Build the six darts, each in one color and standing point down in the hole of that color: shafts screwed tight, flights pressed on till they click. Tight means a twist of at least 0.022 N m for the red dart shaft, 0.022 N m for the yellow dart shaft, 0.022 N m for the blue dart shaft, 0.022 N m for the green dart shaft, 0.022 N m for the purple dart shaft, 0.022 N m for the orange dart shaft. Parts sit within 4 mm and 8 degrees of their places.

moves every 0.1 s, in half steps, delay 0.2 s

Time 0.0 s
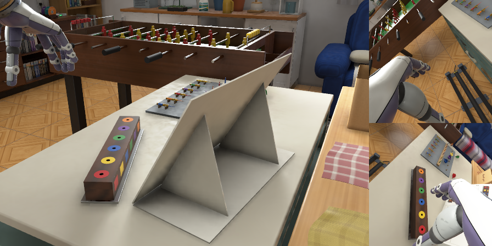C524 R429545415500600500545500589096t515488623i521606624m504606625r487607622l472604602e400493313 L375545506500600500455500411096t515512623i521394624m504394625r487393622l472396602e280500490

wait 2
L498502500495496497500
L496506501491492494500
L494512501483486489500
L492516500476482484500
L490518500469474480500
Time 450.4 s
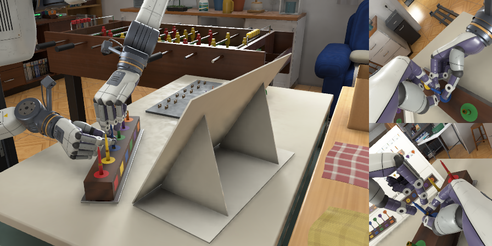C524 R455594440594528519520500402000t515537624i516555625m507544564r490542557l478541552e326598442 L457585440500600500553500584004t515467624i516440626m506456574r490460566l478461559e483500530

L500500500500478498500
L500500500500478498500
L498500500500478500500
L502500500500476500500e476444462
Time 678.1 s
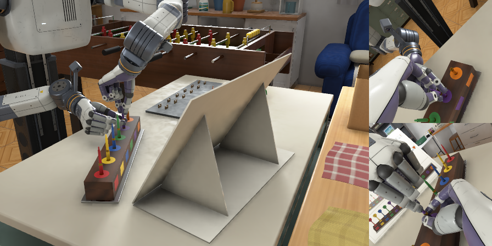C524 R456594470596528497496501400000t515537624i516555625m506545564r490542557l478541553e330595490 L458585470498600499573501432000t516461625i517445625m506455562r490458556l478459551e489525528

L502500502501600496500e467490470
L502500500501564496500
hold
hold
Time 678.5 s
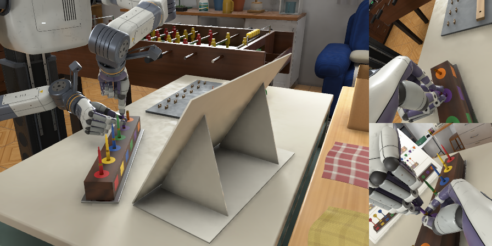C524 R456594470596527497497500400000t515537624i516555625m506545564r490542557l478541553e330594490 L457585470498600500508500400000t515461624i517446625m506455562r489457556l478458551e480522519

hold
hold
Lt501491497i501509497
Lt500496499i500504499
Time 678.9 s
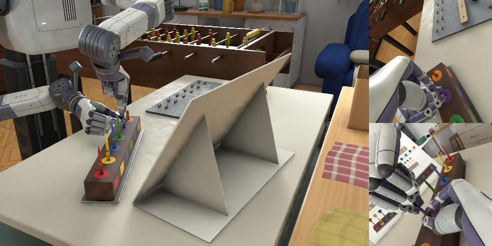C524 R456594470596527497497500400000t515537624i516555625m506545564r490542557l478541553e330595490 L458585470499600500497500400000t515461624i517446625m506455562r489457556l478458551e479522518

Lt500501500i500499500
Lt500503500i500498500
Lt500504500i500496500
hold
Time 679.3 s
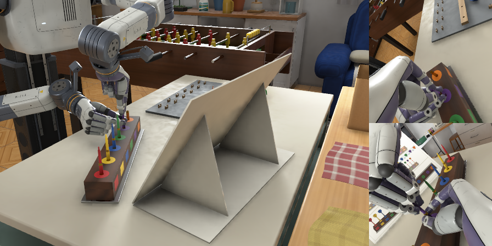C524 R456594470596527497497500400000t515537624i516555625m506545564r490542557l478541553e330595490 L458585470500600500497500400000t515461624i516445626m506455562r489457556l478458551e479522518

Li500497500m500500501r500500501l500500501
Lt500502500m500501505r500502504l501502503
Lm500501504r500501504l501503504
L500500500500474500500i499499500m500500505r500502507l501501504
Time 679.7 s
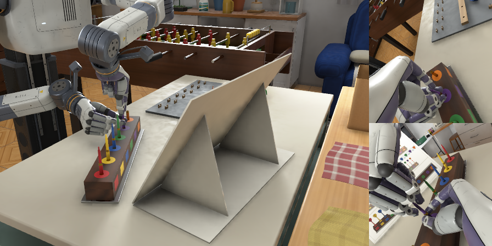C524 R456594470596528497497500400000t515537624i516555625m506545564r490542557l478541553e330595490 L458585470500600500497500400003t515465624i516441626m506455562r489457556l478458551e479522518

L500500500500432500500m500500503l500500502
L502500500500402500500m500502505r500500504l500500502
L502500500500394500500m500502505r500500502l500500502
L502500500498392500500r500500502e552518555
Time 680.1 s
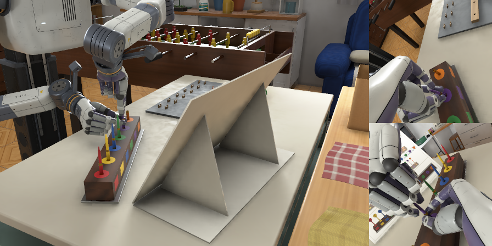C524 R456594470596527497497501400000t515537624i516555625m506545564r490542557l478541553e330595490 L457585470500600500519500402004t515467624i516440626m506455568r490460563l478460556e481524520

L500500500498394500500l501500502
L502500500498394502500m500499501
L502500500498392502500m500499501r500500501e559516586
L502500500500390502500l500501501
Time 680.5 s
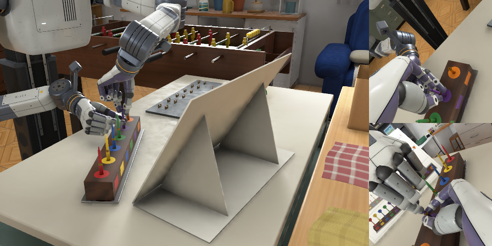C524 R456594470596528497497501400000t515537624i516555625m506545564r490542557l478541553e330595490 L458585470501600500575499434003t515467624i515440626m506458573r490460565l478460558e490528530

L500498500500390500500e550502592
L500500500498394500500e545490591
L500500502496396501500
L500500502496402501500
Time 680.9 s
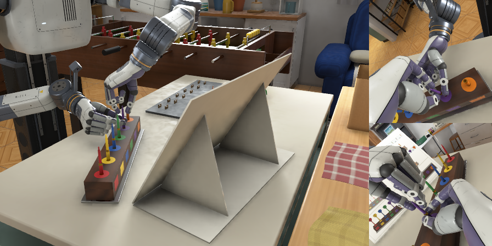C524 R456594470596528497497501400000t515537624i516555625m506545564r490542557l478541553e330594490 L458585469501600501599499515004t515467624i515440626m507457574r490460566l478461559e501531547

L500498500498414500500
L498500500498420502500
L498500500498422500500e506492519
L498500502500424500500
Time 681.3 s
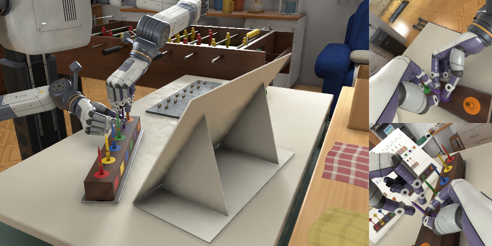C524 R456594470596528497497500400000t515537624i516555625m506545564r490542557l478541553e330595490 L458585470501600500567499575004t515467624i515440626m507457574r490460566l478461559e507526560

L500500502500422500500
L500500500500414500500
L500500498500404500500
L500500498500396500500
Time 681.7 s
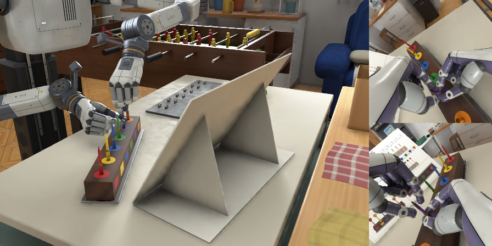C524 R456594470596528497497500400000t515537624i516555625m506545564r490542557l478541553e330594490 L458585470500600500518500598004t515467624i515440626m507457574r490460566l478461559e508526563

L500500500500392500500e463540428
L500500500500390498500
L500500500502392498500e445532411
L496502501502390500500e446500407
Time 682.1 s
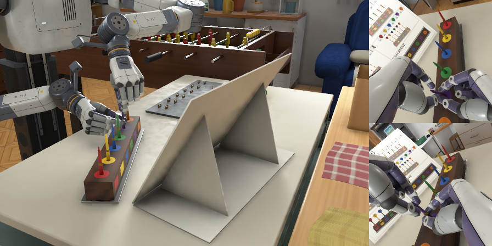C524 R456594470596528497497500400000t515537624i516555625m506545564r490542557l478541553e330594490 L458585470499600500449500586004t515467624i515440626m507457574r490460566l478461559e503535554

L496502501502392500500e450462406
L498500502504392499500e453440412
L500498502504394499500e456432423
L500498500504426499500e464448446
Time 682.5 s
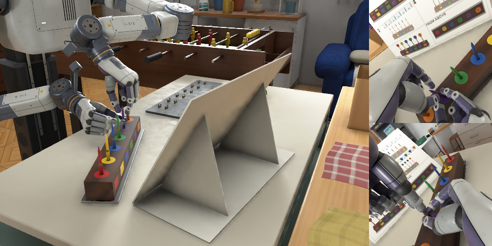C524 R456594470596528497496500400000t515537624i516555625m506545564r490542557l478541553e330594490 L458585470499600498403500526004t515467624i515440626m507457574r490460566l478461559e493535536

hold
L500500502502492500500
hold
hold
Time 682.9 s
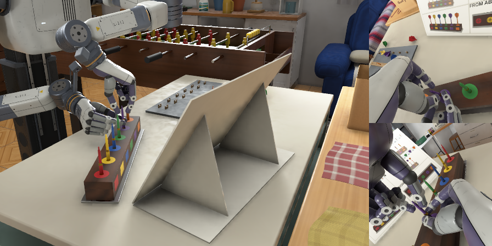C524 R456594470596527497497501400000t515537624i516555625m506545564r490542557l478541553e330594490 L458585470500600499403500474004t515467624i515440626m507457574r490460566l478461559e486526525

L498500500
L496500503
hold
hold
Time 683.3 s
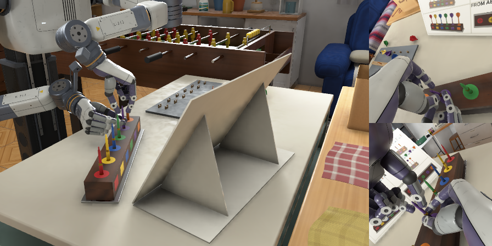C524 R456594470596527497497501400000t515537624i516555625m506545564r490542557l478541553e330594490 L458585470500600499404500474004t515467624i515440626m507457574r490460566l478461559e486526525

hold
Lt500495500i501506500
hold
Li501506500
